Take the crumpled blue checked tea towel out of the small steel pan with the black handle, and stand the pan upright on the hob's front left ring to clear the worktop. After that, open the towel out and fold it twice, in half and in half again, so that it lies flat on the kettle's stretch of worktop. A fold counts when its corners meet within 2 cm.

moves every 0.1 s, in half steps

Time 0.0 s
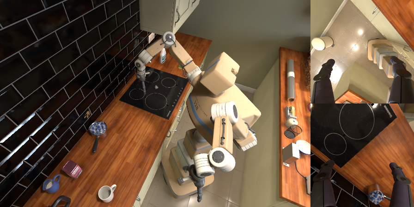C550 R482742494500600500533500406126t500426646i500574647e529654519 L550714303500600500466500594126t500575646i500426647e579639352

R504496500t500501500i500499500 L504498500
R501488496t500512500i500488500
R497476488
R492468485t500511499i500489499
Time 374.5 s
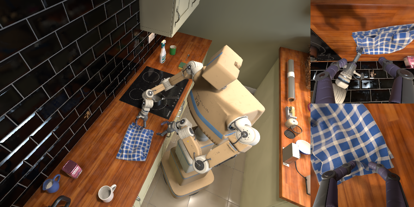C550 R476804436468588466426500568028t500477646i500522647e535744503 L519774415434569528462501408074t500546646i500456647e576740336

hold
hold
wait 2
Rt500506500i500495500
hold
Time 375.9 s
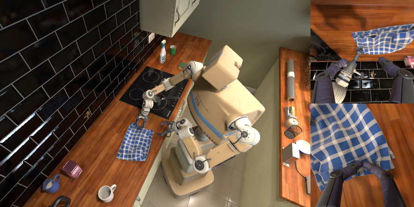C550 R476804436468588466426500568000t500492646i500509647e536744503 L519774415434569528462501408074t500546646i500456647e576740336

Rt500506500i500494500
Rt500506499i500493499
Rt500503499i500495498
Rt500507497i500489495
Rt500511495i500484493
Rt500512494i500482491
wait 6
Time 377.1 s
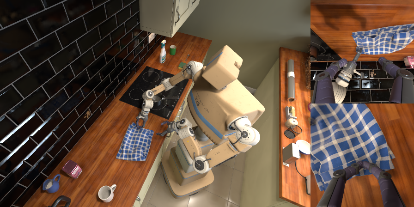C550 R476804436468588466426500568000t500496647i500507648e536744503 L519774415434569528462501408074t500546646i500456647e576740336

R502488502
R502480504
R503474506
R503474506
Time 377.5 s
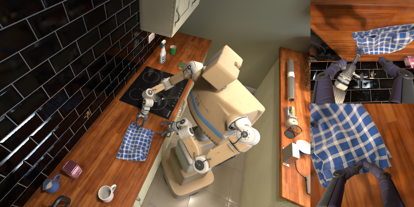C550 R476801437468588466426500568000t500496647i500507648e535743503 L519774415434569528462501408074t500546646i500456647e576740336

R503476506
R503478506
R502486504
R502492500t500499499i500497498
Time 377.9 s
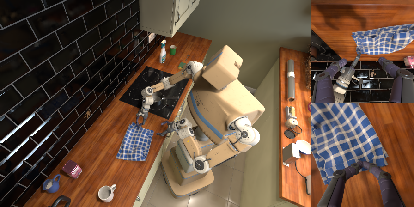C550 R476798438468588466426500568000t500496647i500507648e534742504 L519774415434569528462501408074t500546646i500456647e576740336

hold
Rt500500499
Rt500504498i500493497
Rt500505498i500492497
hold
Ri500493497
Rt500504498
Ri500494497
Rt500503498
hold
R506496497500498498500t500499500i500498499 L505502491500502500500
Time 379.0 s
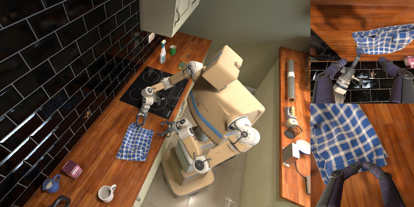C550 R476798438468588466426500568000t500494646i500506647e534742504 L519774415434569528462501408074t500546646i500456647e576740336

R509494491498494496500t500478504i500520504 L507512477500504500500
R514492486495490495500t500453503i500546503 L509522463500508500500
R516492482495488493500t500450500i500553500 L512528454500508498500
R516494482495488493500t500463497i500542496 L512530452500508498500
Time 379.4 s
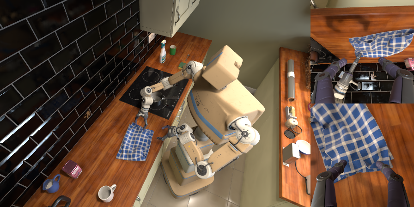C550 R479797435475589461422505562084t500448649i500549651e533742503 L520780407436570531457501410074t500546646i500456647e578737327

R518494482495488493500t500480496 L512530452500510498500
R518492484495488493500t500491498 L512530452500510498500
R516492484495488493500t500497499i500503499 L512530452500508498500
R516494484495488493500 L513528456500508498500
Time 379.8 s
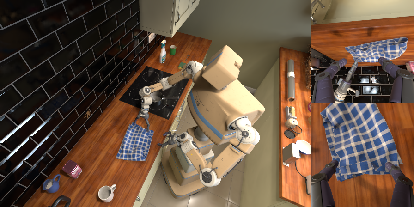C550 R482796432483588456417512555111t500435646i500563647e531741501 L522786397439571535452501413074t500546646i500456647e582735317

R514494486495490493500t500502500 L511524462498506498500
R511494491498492496500 L509516473498506500500
R505496495498496498500 L506506487
L503500496
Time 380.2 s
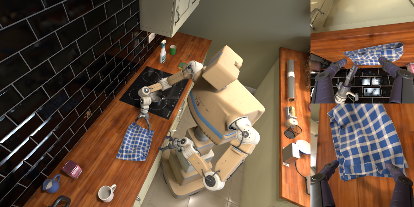C550 R483796430488588453415515551110t500437646i500563647e530740500 L523789393440572536449501414074t500546646i500456647e585734312

R502496500500500500500
hold
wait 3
R502498502
hold
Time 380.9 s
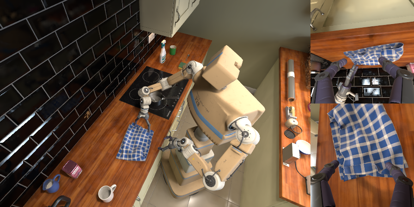C550 R483796430488588453415515551110t500437646i500563647e530740499 L523789393440572536449501414074t500546646i500456647e585734312

hold
hold
R506510497
R507522495
R507528493
